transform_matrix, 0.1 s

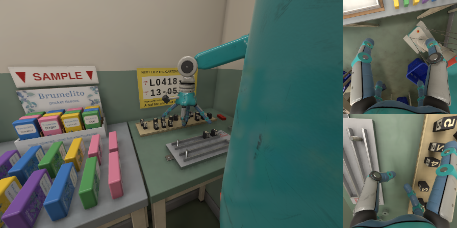R 318 -529 57, 0 1 -100, 20 -98 -1, 29, tips 0 -21 123, 96 0 108, 0 22 123, -96 0 109. L 378 179 345, 0 0 -100, 0 -100 0, 126, tips 0 73 123, 73 0 123, 0 -73 123, -73 0 123. Base. Head -60 22. Camera 123 -80 285, 47 -80 -37, -86 -50 0
right matrix: 0.980 0.198 0.001 0.318 0.198 -0.980 0.006 -0.529 0.002 -0.006 -1.000 0.057; gripper: 0.029; thumb: 0.000 -0.021 0.123; index: 0.096 0.000 0.108; middle: 0.000 0.022 0.123; ring: -0.096 0.000 0.109
left matrix: 1.000 0.000 -0.001 0.378 0.000 -1.000 0.000 0.179 -0.001 0.000 -1.000 0.345; gripper: 0.126; thumb: 0.000 0.073 0.123; index: 0.073 0.000 0.123; middle: 0.000 -0.073 0.123; ring: -0.073 0.000 0.123
base: 0.000 0.000 0.000
head: -1.041 0.381

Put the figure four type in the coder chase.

right matrix: 0.815 0.580 -0.002 0.366 0.580 -0.815 0.006 -0.536 0.002 -0.006 -1.000 0.057; ring: -0.095 0.000 0.109
left matrix: 1.000 0.000 -0.003 0.378 0.000 -1.000 0.000 0.179 -0.003 0.000 -1.000 0.345
